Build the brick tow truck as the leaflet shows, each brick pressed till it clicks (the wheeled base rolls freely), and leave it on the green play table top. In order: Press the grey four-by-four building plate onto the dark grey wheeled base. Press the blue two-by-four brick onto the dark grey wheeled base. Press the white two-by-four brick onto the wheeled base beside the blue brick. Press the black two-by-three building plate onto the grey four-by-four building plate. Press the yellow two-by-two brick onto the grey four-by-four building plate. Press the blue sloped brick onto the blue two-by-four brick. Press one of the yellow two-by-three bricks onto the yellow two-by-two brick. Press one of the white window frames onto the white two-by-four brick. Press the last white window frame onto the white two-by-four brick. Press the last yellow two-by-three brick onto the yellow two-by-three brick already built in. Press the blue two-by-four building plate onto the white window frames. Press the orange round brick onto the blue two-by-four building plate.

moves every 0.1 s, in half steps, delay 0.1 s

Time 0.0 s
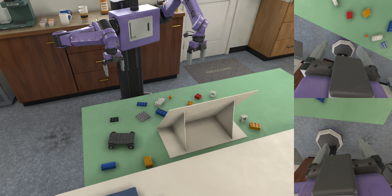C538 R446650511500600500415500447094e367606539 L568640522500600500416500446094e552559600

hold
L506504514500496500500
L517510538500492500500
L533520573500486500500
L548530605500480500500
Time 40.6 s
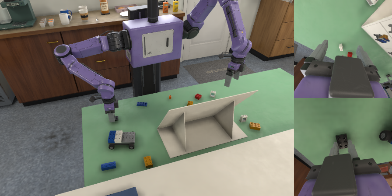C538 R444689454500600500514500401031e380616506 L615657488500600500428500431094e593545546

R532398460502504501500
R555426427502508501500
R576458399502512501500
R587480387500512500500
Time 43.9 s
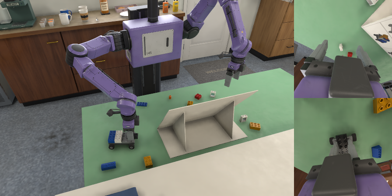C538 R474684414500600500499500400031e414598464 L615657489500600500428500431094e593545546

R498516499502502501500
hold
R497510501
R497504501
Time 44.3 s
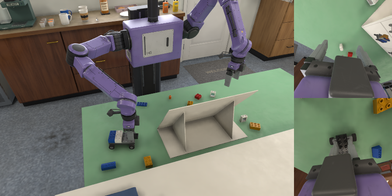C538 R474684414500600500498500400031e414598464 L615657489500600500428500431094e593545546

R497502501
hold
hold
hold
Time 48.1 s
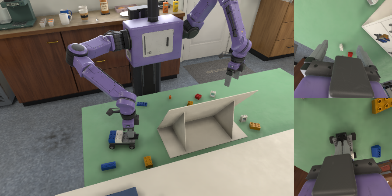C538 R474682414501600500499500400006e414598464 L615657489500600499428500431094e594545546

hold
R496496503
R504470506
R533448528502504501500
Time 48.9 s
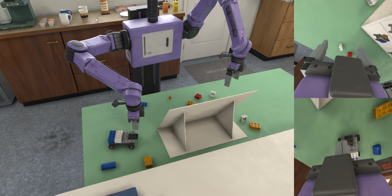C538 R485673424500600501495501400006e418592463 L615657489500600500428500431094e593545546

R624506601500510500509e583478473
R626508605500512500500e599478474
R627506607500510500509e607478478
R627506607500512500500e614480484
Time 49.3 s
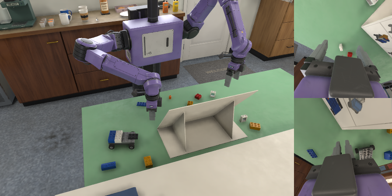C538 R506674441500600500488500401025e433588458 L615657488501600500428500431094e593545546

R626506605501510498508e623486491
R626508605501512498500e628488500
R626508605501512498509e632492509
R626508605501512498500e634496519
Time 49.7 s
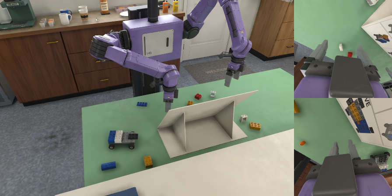C538 R528675458499600500482500402042e455585458 L615657488501600500428500431094e593545546

R625506604501510498508e634504528
R618506598499510497500e623504536
R608508588499508497500e611512538
R587518571499508497500
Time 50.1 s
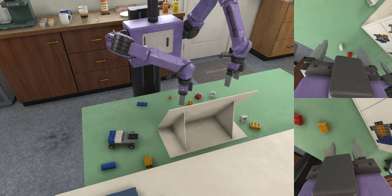C538 R551677477499600500475500403051e477586463 L615657488500600500428500431094e593545546

R565528553
R538534531
R520530514501502498500
R507520504
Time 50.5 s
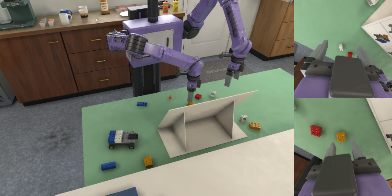C538 R559682484500600500472500404051e486589467 L615657488500600500428500431094e593545546

hold
hold
hold
hold
hold
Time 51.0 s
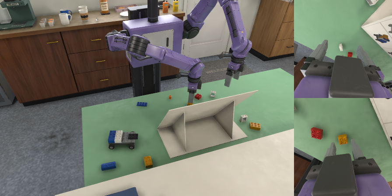C538 R559683484500600500472500404051e487590467 L615657488500600500428500431094e593545546

hold
R499518502500498500500
R497534501
R497544501e508530497
R497542501
R500536500
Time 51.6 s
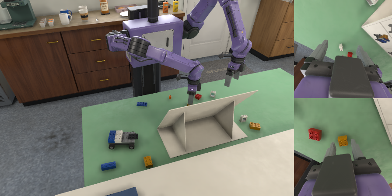C538 R559689484500600500473500404051e488594467 L615657488500600500428500431094e593545546

R500528500
R500518500
hold
hold
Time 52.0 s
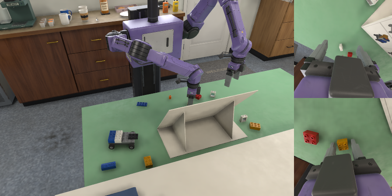C538 R559693484500600500473500404051e489596467 L615657488500600500428500431094e593545546

R500500500500500500469
hold
hold
hold
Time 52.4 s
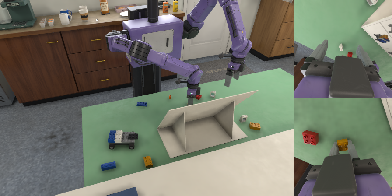C538 R559693484500600500473500404031e489596467 L615657488500600500428500431094e593545546

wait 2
R499472502
R496444498
R484410487500498500500e463448490
R463396472500496500500e440444481
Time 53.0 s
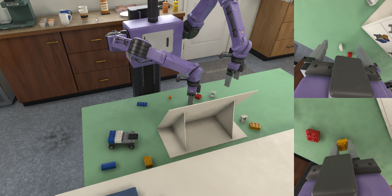C538 R558683483500600500473500404031e486591466 L615657488500600500428500431094e593545546

R429416446500494500500e408448469
R400448422500492500500e388464463
R381476408501490503500e371480462
R374488404501490503500e364492467
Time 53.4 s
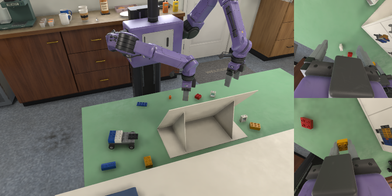C538 R542674470501600500478500402031e469584461 L615657488500600500428500431094e594545546

R370490403501490503500e364500476
R370492403499490502500e363506487
R370492403499490502500e365510496
R370492403499490502500e367514506
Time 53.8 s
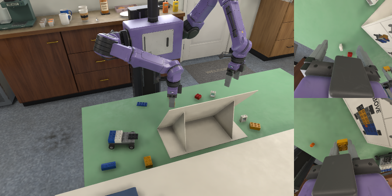C538 R523672456501600500483500401031e445584458 L615657488500600500428500431094e594545546

R370490403501490503500e374518514
R370492403501490503500e384520522
R370492403499490502500e392522528
R370492403499490502500e401526531
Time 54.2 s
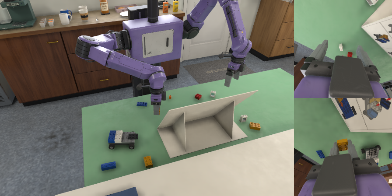C538 R501671440501600500489500401031e425588461 L615657488500600500428500431094e594545546

R374492404499490502500
R376492408499490502500
R386494415499490502500
R398496423499492502500
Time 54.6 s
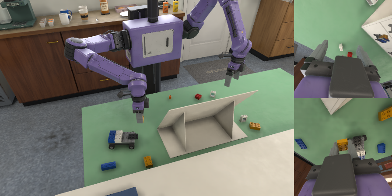C538 R479669423501600500495500400031e411591467 L615657488500600500428500431094e594545546

R414506436499494502500e470522514
R430520449499496502500
R453536465
R474542480500498500500
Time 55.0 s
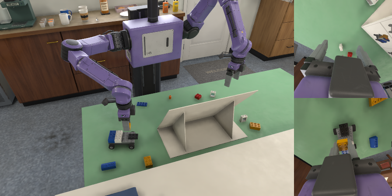C538 R468673415500600500498500400031e407595469 L615657488500600500428500431094e593545546

R488538492
R496528498
hold
hold
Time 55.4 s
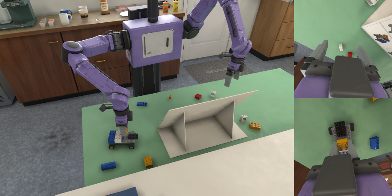C538 R467677415500600500498500400031e408596468 L615657488500600500428500431094e593545546

hold
hold
hold
R500500500
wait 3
R500508500
R500516500500502500500
R497520501
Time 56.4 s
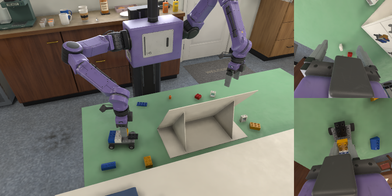C538 R467678415500600500498500400031e408597468 L615657488500600500428500431094e593545546

R497518501
R497516501
R498512499
R498510499
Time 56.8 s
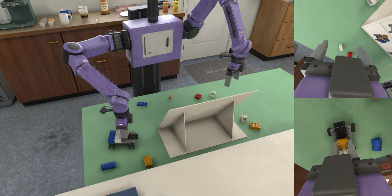C538 R467681415500600500497500400031e408597468 L615657488500600500428500431094e593545546

R500510500
R500512500
R500516500
R500518500501500498500
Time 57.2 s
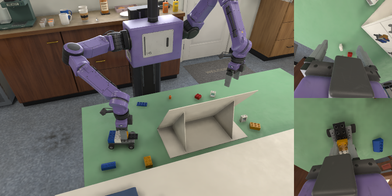C538 R467683415500600500497500400031e408598467 L615657488500600500428500431094e593545546

R500524500
R498522499503500499500
R497518501
R497510501
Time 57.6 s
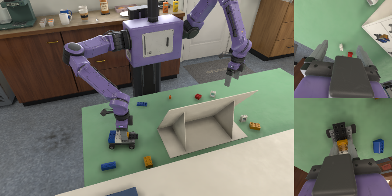C538 R467683415501600500497500400031e409598467 L615657489500600499428500431094e593545546

R497504501500500500500
R497502501
hold
hold
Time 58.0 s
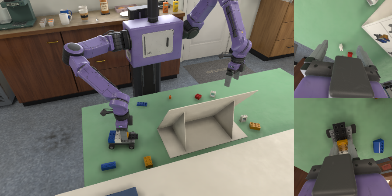C538 R467683415501600500497500400031e408598467 L615657488500600500428500431094e593545546

hold
R500502500500500500514
R500502500500500500510
hold
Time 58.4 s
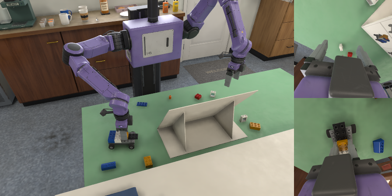C538 R466684415501600500497500400041e408598467 L615657488500600500428500431094e593545546

hold
R500486500e497504501
R500462500
R494440490500512500500
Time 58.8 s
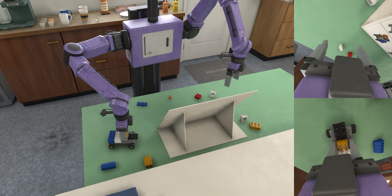C538 R467682415501600500497500400041e408598468 L615657488500600500428500431094e593545546

R485428472500532500500
R477438452502554501500
R472462436502570501500
R467484427502580501509e529492483
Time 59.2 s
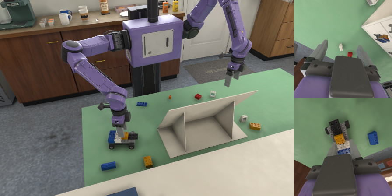C538 R463671408501600500472500404041e409594468 L615657488500600500428500431094e593545546

R467496425500582500500e532498481
R464500426499584502510e536502478
R464500426499584502500
R466500426499584502510
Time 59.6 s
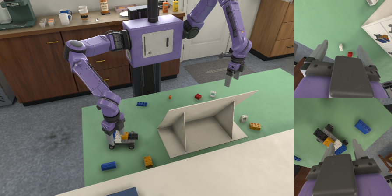C538 R457671395500600501430501429060e415594464 L615657488500600500428500431094e593545546

R466500426499582502500
R468508430497576501510
R471524438497568501500
R479540453498552499500
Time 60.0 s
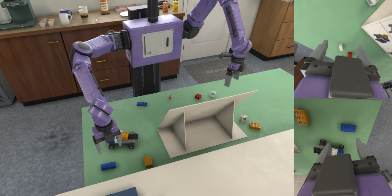C538 R452672385500600501407500463080e424596459 L615657488500600500428500431094e593545546

R488556471
R495558488498514499500
R497548496
R500530500499500502505
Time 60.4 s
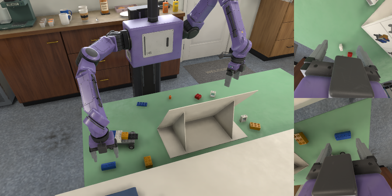C538 R450681380501600500402501481080e429601457 L615657488500600500428500431094e593545546

hold
R502504501499500502497
R500500500e493508501
Re493508501
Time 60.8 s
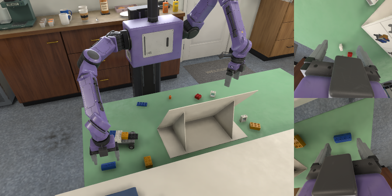C538 R450683380500600500402500481082e429602457 L615657488500600500428500431094e593545546

hold
hold
R500500500
hold
hold
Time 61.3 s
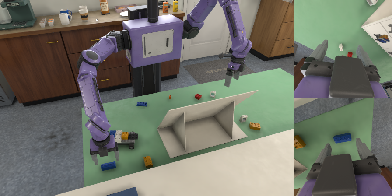C538 R450683380499600500402499481082e429603457 L615657488500600500428500431094e593545546

R501518498501498498500
R502534496
R503544495
R502542496
R501536498
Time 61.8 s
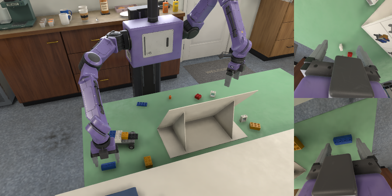C538 R450689379500600501402500480082e432607456 L615657488500600500428500431094e593545546

R500528500
R500518500
R500508500
hold
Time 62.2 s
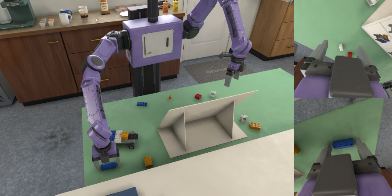C538 R450693379500600500402500480082e433609456 L615657488500600500428500431094e593545546

R499500502500500500469
hold
hold
R500500500
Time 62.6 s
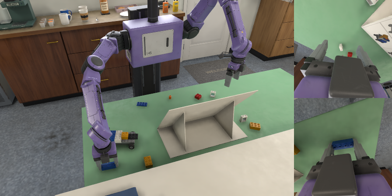C538 R450693379500600500402500480063e433609456 L615657488500600500428500431094e593545546

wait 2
R500472500
R500442500
R499398502500498500500
R500376509500492500500
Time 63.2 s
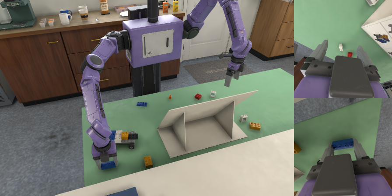C538 R450687379500600500402500480063e430604457 L615657488500600500428500431094e593545546

R501388530500468500500
R502418553500444500500e427450533
R500456572502424501500
R500478579502416501500
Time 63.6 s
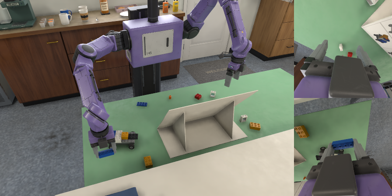C538 R451670385500600499408500461063e419595462 L615657488500600500428500431094e593545546

R499490580502412501500
R501494581502412501500
R502496580502414501500
R501496577502416501500e442516540
